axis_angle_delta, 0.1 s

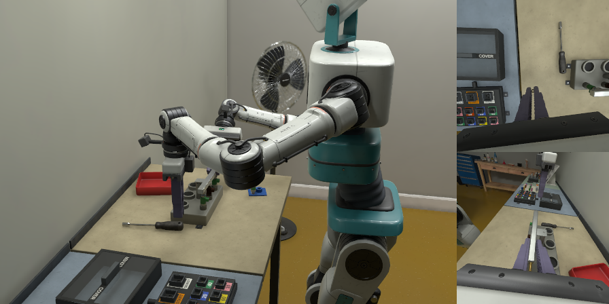R 440 -80 885, 3 85 -53, 100 -3 0, 17. L 465 244 902, 0 0 -100, 8 -100 0, 7. Base. Camera 91 1486 1588, 17 -91 -37, -98 -19 0

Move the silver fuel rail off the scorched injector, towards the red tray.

right position: 0.0 0.0 1.3; rotation: 0.96 -0.25 0.11 0.4; gripper: 0.0
left position: -0.1 0.0 0.0; rotation: -0.19 -0.98 -0.03 0.1; gripper: 0.0
base: 0.0 0.0 0.0
